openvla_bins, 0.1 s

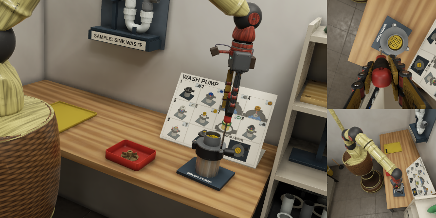R 215 -14 1143, -12 93 35, 3 -35 94, 30. Base. Camera 666, 11 -93 -36

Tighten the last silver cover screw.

128 128 128 124 170 144 41 128 128 128
